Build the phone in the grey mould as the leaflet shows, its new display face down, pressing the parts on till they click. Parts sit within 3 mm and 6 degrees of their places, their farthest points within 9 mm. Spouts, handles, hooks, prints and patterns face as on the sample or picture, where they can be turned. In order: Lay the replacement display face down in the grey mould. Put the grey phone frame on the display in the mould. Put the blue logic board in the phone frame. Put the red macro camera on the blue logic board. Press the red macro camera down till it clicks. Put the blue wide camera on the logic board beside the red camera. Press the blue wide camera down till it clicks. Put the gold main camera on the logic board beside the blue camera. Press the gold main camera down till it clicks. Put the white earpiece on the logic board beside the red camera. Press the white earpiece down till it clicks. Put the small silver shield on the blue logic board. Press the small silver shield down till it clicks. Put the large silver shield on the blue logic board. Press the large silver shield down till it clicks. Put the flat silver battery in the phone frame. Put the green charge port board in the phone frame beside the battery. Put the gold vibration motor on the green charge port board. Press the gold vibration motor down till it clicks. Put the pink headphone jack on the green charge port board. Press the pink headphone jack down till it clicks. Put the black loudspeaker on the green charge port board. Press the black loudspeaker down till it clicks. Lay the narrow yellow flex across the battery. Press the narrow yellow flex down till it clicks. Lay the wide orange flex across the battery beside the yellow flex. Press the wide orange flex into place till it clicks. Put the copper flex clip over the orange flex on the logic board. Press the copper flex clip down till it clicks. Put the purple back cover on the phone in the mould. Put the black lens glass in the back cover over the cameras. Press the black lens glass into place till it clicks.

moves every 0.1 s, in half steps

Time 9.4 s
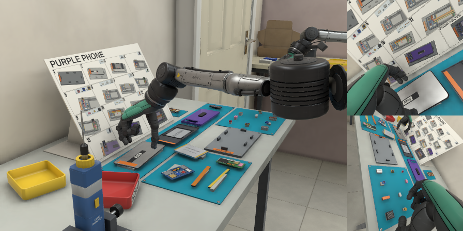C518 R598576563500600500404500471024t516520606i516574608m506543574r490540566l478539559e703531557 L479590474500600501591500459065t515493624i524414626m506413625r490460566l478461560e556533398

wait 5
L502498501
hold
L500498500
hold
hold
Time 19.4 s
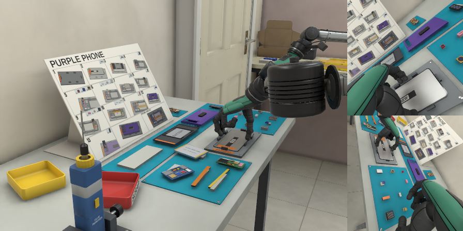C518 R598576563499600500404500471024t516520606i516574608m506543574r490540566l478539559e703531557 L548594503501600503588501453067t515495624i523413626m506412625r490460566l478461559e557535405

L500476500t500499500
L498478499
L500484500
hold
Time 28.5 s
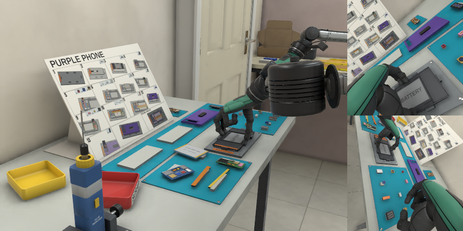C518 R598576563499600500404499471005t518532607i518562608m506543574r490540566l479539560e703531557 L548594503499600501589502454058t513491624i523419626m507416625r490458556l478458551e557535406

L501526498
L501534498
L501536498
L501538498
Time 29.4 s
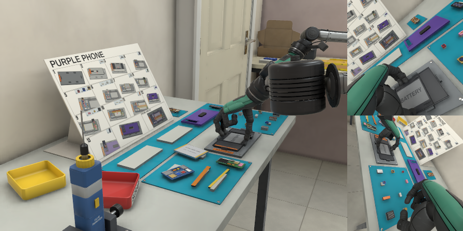C518 R599576562499600500404499471005t518532607i518562608m506543574r490540566l479539560e703531557 L548594503499600501589501454058t512492624i523420625m506417625r490458556l478458551e557535407

L503500499i500508499r500499500
L503498499t503485499i500505500m500506499r500500501l500501501
Lt502495500i500498500m500501500r500501503l501502505
Lt502502500i500494500m500497500r500502508
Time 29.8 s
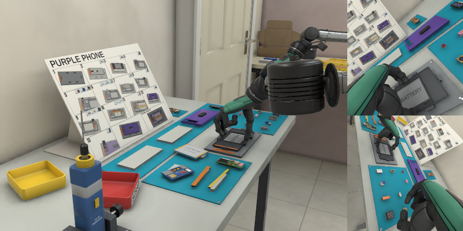C518 R598576563500600500404500471005t518532607i518562608m506543574r490540566l479539560e703531557 L548594503499600501589501454058t513491624i523418625m507416625r490459558l478460554e557535406

Lt502503500i500494500m500497500r500501505
Lt502504500i500495500m500497500
Lt501502500r500500502l500500502
hold
Lr500500502
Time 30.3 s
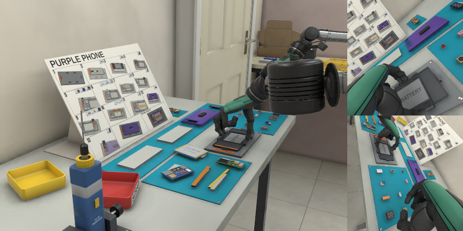C518 R598576563499600500404500471005t518532607i518562608m506543574r490540566l479539560e703531557 L548594503499600501589501454066t515494624i523413625m507413625r490459564l478460557e557535406

L500494500r500500502l500500502
L500488500
L500480500
L500476500l501501501
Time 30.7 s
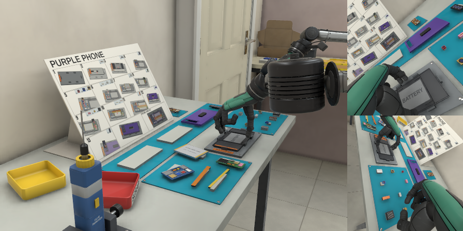C518 R598576563499600500404500471005t518532607i518562608m506543574r490540566l479539560e703531557 L548592503499600501589501454066t515494624i523413625m507413625r490459566l478460559e557534406

L500478500
L500484500
L501492498
hold
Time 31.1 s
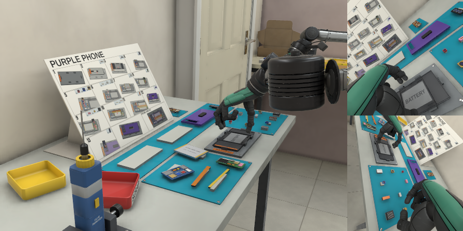C518 R598576563499600500404500471005t518532607i518562608m506543574r490540566l479539560e703531557 L548589503499600501589501454066t515494624i523413625m507413625r490460566l479461560e557533406

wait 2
Li500499500m500501500
Lt500504501i498494501m499513496
Lt500511500i495488500m498534480
Lt500516499i493485498m499539462
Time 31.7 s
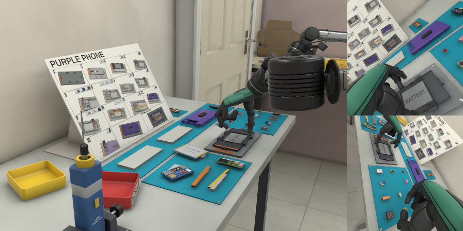C518 R598576563499600500404500471005t518532607i518562608m506543574r490540566l479539560e703531557 L548589503499600501589501454065t515501625i520403626m505437613r490460566l479461560e557533406

Lt500514498i494488497m501528459
hold
Lm501503489
Lm500501494
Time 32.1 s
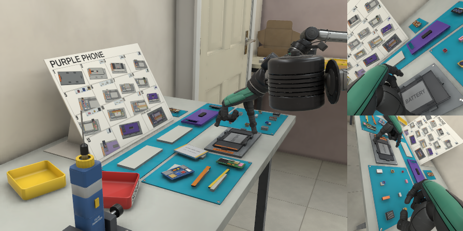C518 R598576563499600500404500471005t518532607i518562608m506543574r490540566l479539560e703531557 L548589503499600501589501454071t515512623i516394623m506456579r490460566l479461560e557533406

Lm500500495
hold
hold
hold
L489498488t500491501i500512502
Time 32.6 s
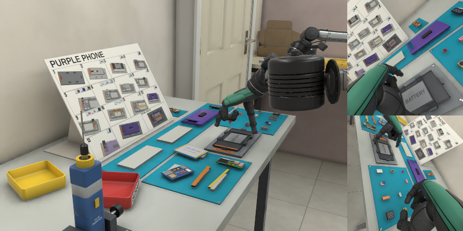C518 R598576563499600500404500471005t518532607i518562608m506543574r490540566l479539560e703531557 L548589503499600501589501454071t515512623i515394623m506456574r490460566l479461560e557533406

L477496472499502502500t500486501i500517500
L461496450500506500500t500485499i500517495
L447498433500508500500t500488494i500514487e490490424
L437500420500510500500t500489487i500511484e494488410
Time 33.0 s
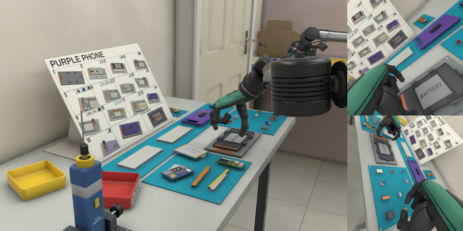C518 R598576563499600500404499471005t518532607i518562608m506543574r490540566l479539560e703531557 L541588494499600501587501451044t515495622i516415619m506456574r490460566l479461560e555532396

L432502414500514500500t501489484i500504492e501490404
L430502414501518498500t500495491i500503495e507492404
L430506414499520497500i500500499
L430504414500522500500t500494500i501507498m500500499r500500499l500500499
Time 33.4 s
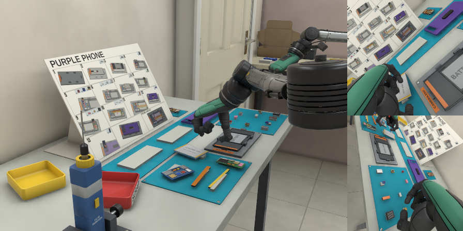C518 R598576563499600500404499471005t518532607i518562608m506543574r490540566l479539560e703531557 L526589475499600500580501440032t516486609i516422608m506456574r490460566l479461560e556530377

L430506414500524500500t500498498i500500499m500501500r500501500l501500500
L431508412500524500500t500493499i501506498m500500499r500500499l500500499
L430512414498522499500t500501498i500497500m500500501r500500501l500500501
L432514416498518499500e519494453
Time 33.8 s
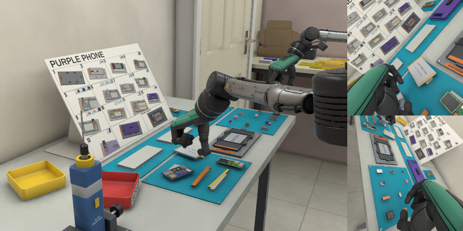C518 R598576563499600500404499471005t518532607i518562608m506543574r490540566l479539560e703531557 L512591457500600500569500428026t516482608i516425607m506456574r490460566l479461559e561530363

L436516422500514500500e515494465
L445516433500512500500
L458518447500510500500
L473520465500508500500
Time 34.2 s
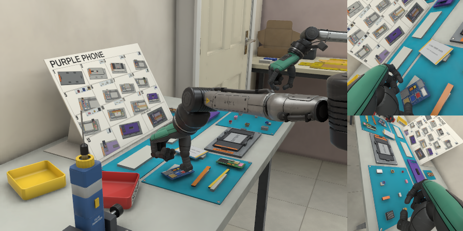C518 R598576563499600500404500471005t518532607i518562608m506543574r490540566l479539560e703531557 L502595444500600500563500423029t516484607i516422608m506456575r490460566l479461560e563530357

L484518478
L492512491
hold
hold
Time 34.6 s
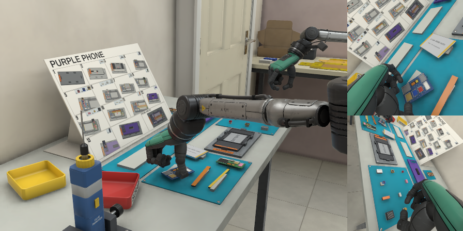C518 R598576563500600500404500471005t518532607i518562608m506543574r490540566l479539560e703531557 L500597443500600500562500422029t516484607i516422608m506456575r490460566l479461560e563531356

L502498501
hold
L502502501
L501508503500502500500
L503510505
L501510504
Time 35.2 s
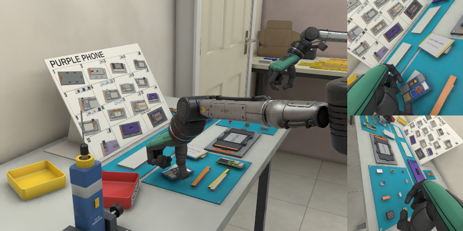C518 R598576563500600500404500471005t518532607i518562608m506543574r490540566l479539560e703531557 L501598443500600500562500421029t516484607i516422608m506456575r490460566l479461560e563531357

L501508503
L500506500
L500504500
hold
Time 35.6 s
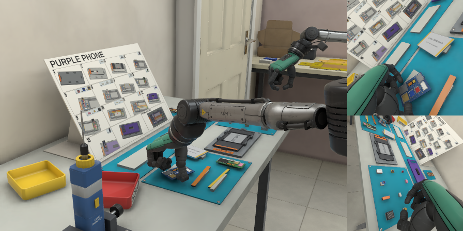C518 R598576563499600500404500471005t518532607i518562608m506543574r490540566l479539560e703531557 L501600443500600500562500421029t516484607i516422608m506456575r490460566l479461560e563532357

hold
Lt500498500i500503500
Lt501495500i500505500
Li500505500
Lt501496500i501505500
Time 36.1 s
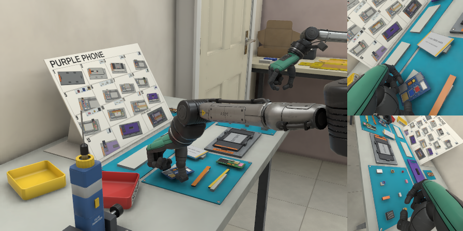C518 R598576563499600500404500471005t518532607i518562608m506543574r490540566l479539560e703531557 L501600444500600500562500421024t516480607i516426608m506456575r490460566l479461560e563532357

Lt500500499i500501499l500500499
Lt500498499i501504499m500500498r500500498l500500498
Lt500496498i501505498m500500497r500500497l501500497
Lm500500497r500500497
Lm500500497r500500497l501499497
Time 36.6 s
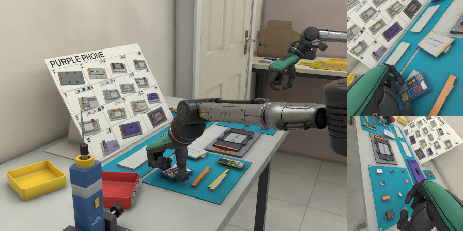C518 R598576563500600500404500471005t518532607i518562608m506543574r490540566l479539560e703531557 L501600444500600500562500421024t517481606i517426608m506456572r490460563l479461557e563532357

Lm500500497r500500497
Lm500500497r500500497l501500498
Lm500500497r500500497l500500498
L504496501500504500500
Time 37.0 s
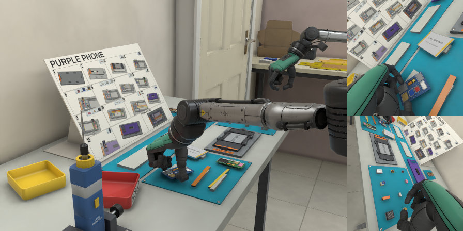C518 R598576563500600500404500471005t518532607i518562608m506543574r490540566l479539560e703531557 L501600444500600500562500421024t517480606i517426608m506456568r490460560l479460554e563532357

L506488506500508500500m500500497r500499497l500500498
L514478517500516500500
L525474533499526502500i501506498m500500497r500499498l500499498
L537474549501534503500
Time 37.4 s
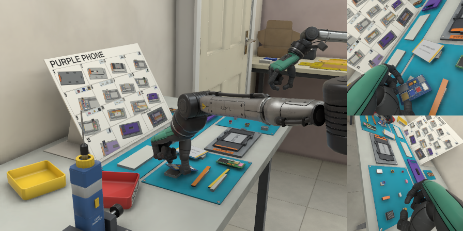C518 R598576563499600500404500471005t518532607i518562608m506543574r490540566l479539560e703531557 L504596448499600500551500414024t517480606i517426608m506456565r490459557l479460552e563531358

L548478563501538503500
L552484568499538502500m500499498r499499499l500499499e486498531
L555490572499540502500e484498537
L553490571501540503500e486502540
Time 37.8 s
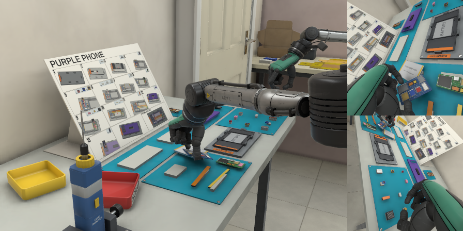C518 R598576563500600500404500471005t518532607i518562608m506543574r490540566l479539560e703531557 L514593462497600500525501403025t517480606i517426608m506455563r490458556l478459551e560531364

L554494569502538501500r500498499e487510542
L552496568500538500500e488508546
L552500568499540502500e486508552
L551500566501540503500e487510555
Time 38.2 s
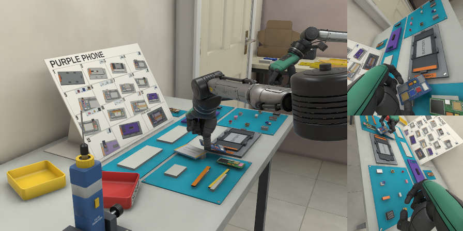C518 R598576563500600500404500471005t518532607i518562608m506543574r490540566l479539560e703531557 L525593476496600501498501400025t517480606i517426608m506455562r490457556l478458551e557533374

L548502561501538503500e490510553
L540502552502538501500
L536504545502540501500
L530506539502538501500
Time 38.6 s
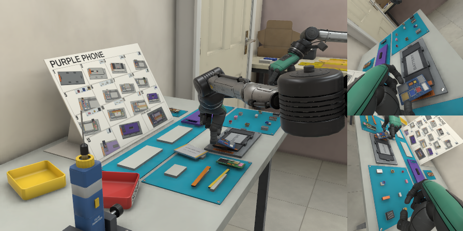C518 R598576563500600500404500471005t518532607i518562608m506543574r490540566l479539560e703531557 L533593486496600503471502404025t517480606i517426608m506455562r490457556l478458551e556535384

L524508530499536502500
L516508522499530502500
L510508514499522502500
L506506506500512500500
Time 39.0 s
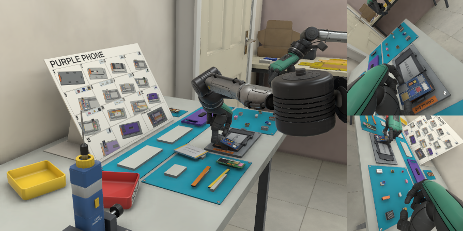C518 R598576563500600500404500471005t518532607i518562608m506543574r490540566l479539560e703531557 L536595491495600503453501412025t517480606i517426608m506455562r490457556l478458551e556538392

L503502503
hold
L500500500
hold
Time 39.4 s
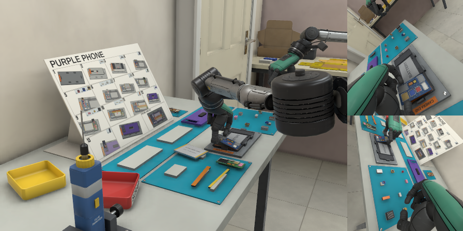C518 R598576563499600500404500471005t518532607i518562608m506543574r490540566l479539560e703531557 L536595491496600504453501412025t517480606i517426608m506455562r490457556l478458551e556538393

hold
L498502499497502491500
L497504501492504479500
L499504504490506472500
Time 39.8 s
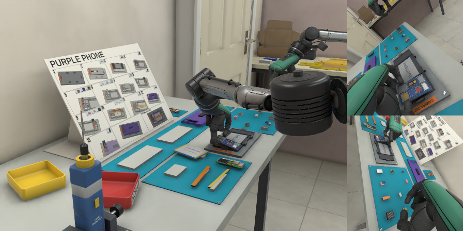C518 R598576563499600500404500471005t518532607i518562608m506543574r490540566l479539560e703531557 L536596491505600500451503413025t517480606i517426608m506455562r490457556l478458551e556539396

L499506504489506474500
L499506502493504481500
L500506500497502491500
L501502498499500496500
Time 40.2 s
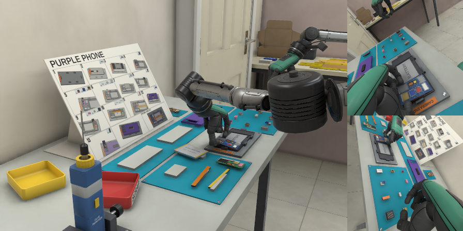C518 R598576563500600500404500471005t518532607i518562608m506543574r490540566l479539560e703531557 L537597491516599496450505414025t517480606i517426608m506455562r490457556l478458551e558541404

hold
Lt499496500
L502500501
hold
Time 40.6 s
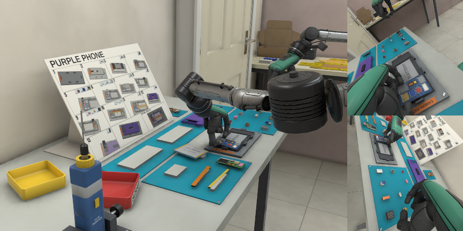C518 R598576563500600500404500471005t518532607i518562608m506543574r490540566l479539560e703531557 L537597491517598496450505414025t516481607i517426608m506455562r490457556l478458551e558541404

L500500500498500499500
L500500500495500494500
L502498501494500492500
L500500500496500492500
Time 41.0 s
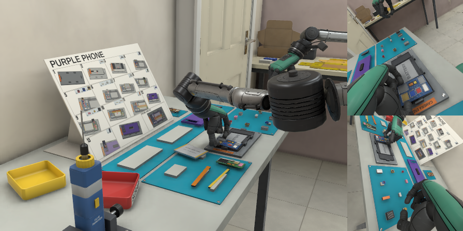C518 R598576563500600500404500471005t518532607i518562608m506543574r490540566l479539560e703531557 L537597491521598493450504414025t516481607i517426607m506455562r490457556l478458551e558541406

L500500500497500495500
hold
hold
L502498501497498501500
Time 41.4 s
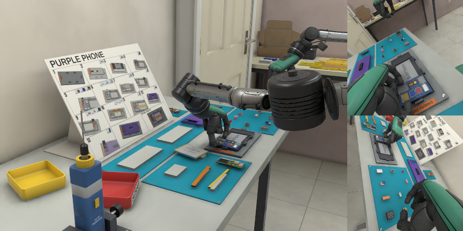C518 R598576563500600500404500471005t518532607i518562608m506543574r490540566l479539560e703531557 L537598491522597492450505413025t516481607i517426607m506455562r490457556l478458551e559541408

L502496501496498501500
L502496501496498501500
L500498500496498501500
hold
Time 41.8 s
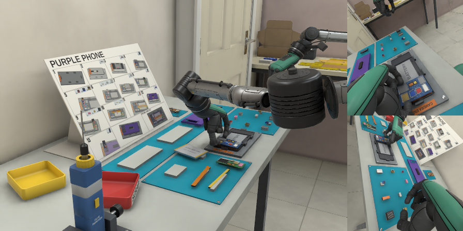C518 R598576563500600500404500471005t518532607i518562608m506543574r490540566l479539560e703531557 L537597491522597490451502413025t516481607i517426607m506455562r490457556l478458551e558541408

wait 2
L503502499
L503504499501500503500
L503506499
L500504500
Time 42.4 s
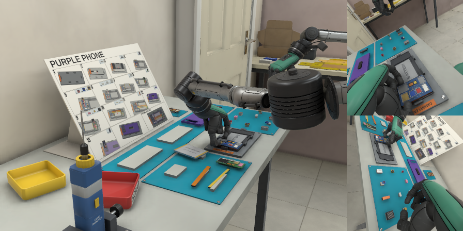C518 R598576563499600500404500471005t518532607i518562608m506543574r490540566l479539560e703531557 L538598491521597490451501413025t516481607i517426607m506455562r490457556l478458551e558541407

L500504500
Lt500496499i500504499
Lt500499500i500501500
Lt500501500i500499500
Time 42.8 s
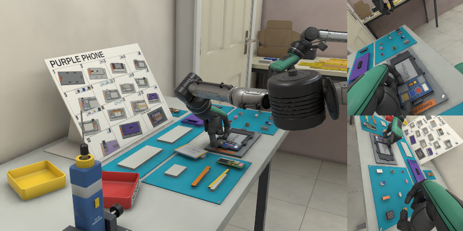C518 R598576563500600500404500471005t518532607i518562608m506543574r490540566l479539560e703531557 L538598491521597490451501413025t516481607i516426608m506455562r490457556l478458551e558541408

Lt498502500
Li500497500
Lt499502501
hold
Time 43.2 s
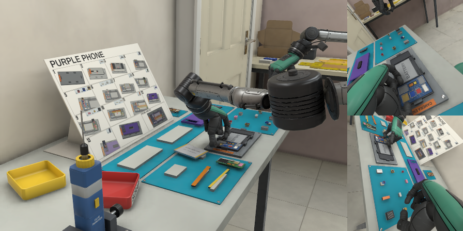C518 R598576563499600500404500471005t518532607i518562608m506543574r490540566l479539560e703531557 L538598491521597490451501413028t515483607i517424608m506455562r490457556l478458551e558541408

hold
Lt500502501
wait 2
L501498498t501502500
L501492498e499490497
L500482500e497484497
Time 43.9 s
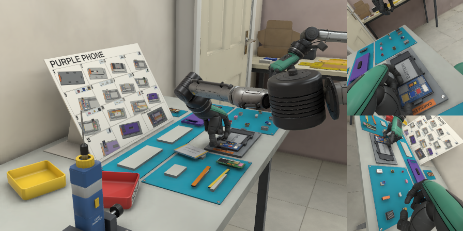C518 R598576563500600500404500471005t518532607i518562608m506543574r490540566l479539560e703531557 L538598491520597490451501413030t515484608i517423608m506455562r490457556l478458551e558541407

L500474500t501499500m500501504r500502503l500501503
L500474500t501499499m500501506r500501503
L500478500t500499499m500500507r500502506l501502506
L500486500m500500506r500501503
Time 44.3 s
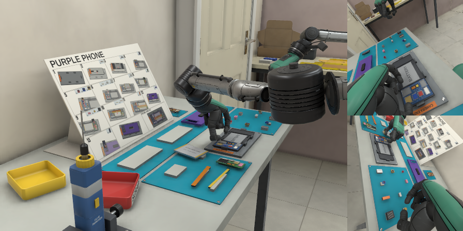C518 R598576563500600500404500471005t518532607i518562608m506543574r490540566l479539560e703531557 L538593491520597490452501413029t516484607i517423608m506456568r490458559l478460554e558538407

Lm500500506l500500503
L500498500r500500502l500500502
hold
Lr500500502l501501502
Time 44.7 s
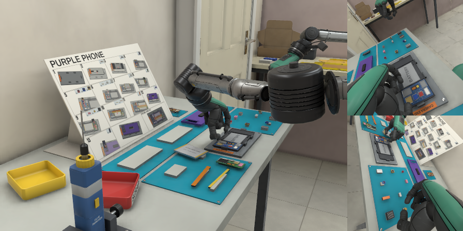C518 R598576563499600500404500471005t518532607i518562608m506543574r490540566l479539560e703531557 L538592491521597490452501413028t516483607i517423608m506456574r490459563l478461558e558538407

R493500496500496500500 L499494496r500500502l501500501
R480500492502490501500 L493484487499502502500r500500502l501500501
R456504480502482501500 L483474467501502503500
R434512471500472500500 L470468442503504505500r500501501
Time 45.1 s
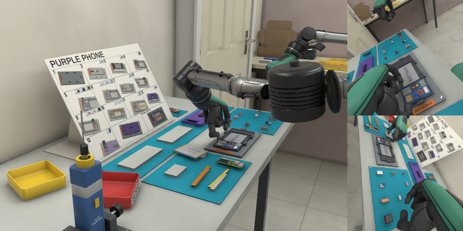C518 R594576561499600501406499465006t518532607i518562608m506543574r490540566l479539560e698535558 L536590488519598490451501413028t516483607i517423608m506456574r490459565l479461559e557536404

R413520463500464500500 L459470422505506506500r500501501
R404524460500460500500 L453472410505508506500
R400526457500460500500 L452478405506510508500e495484434
R400528457502460501500 L452480404505512510500e499482435
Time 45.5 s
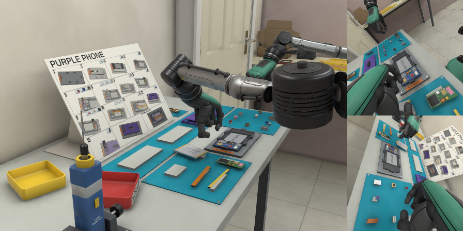C518 R576581553500600500419500442006t518532607i518562608m506543574r490540566l479539560e675546557 L527584471514599493446501416028t516483607i517423608m506456574r490460566l479461559e555534391

R404532458502462501500 L452484404507514513500e502486438
R407534461502462501500 L451486401507514513500e505492443
R418534466502462501500 L451490403507512511500e506494447
R432534470501462503500 L453492408506510508500e507494456
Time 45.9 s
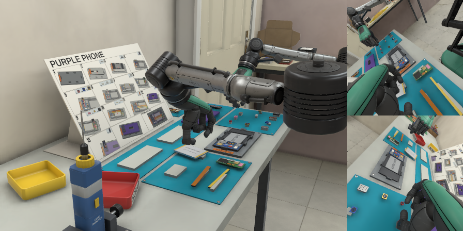C518 R557588545500600500437500422006t518532607i518562608m506543574r490540566l479539560e650548549 L517582452505600497439501421029t516483607i517423608m506456574r490460566l479461559e556532379

R454534479499466502500 L458498418504508508500
R472526489499474502500 L465498431504508508500
R489518496502486501500 L474504448503506505500
R498508499502494501500 L483506466
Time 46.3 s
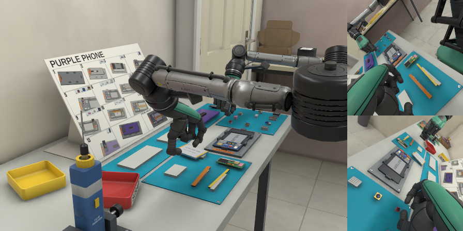C518 R550594542499600500453500412006t518532607i518562608m506543574r490540566l479539560e638547542 L509582437500600500435500424029t516483607i517423608m506456574r490460566l479461559e557532373

L493508483499502502500
L498504493
hold
hold
hold
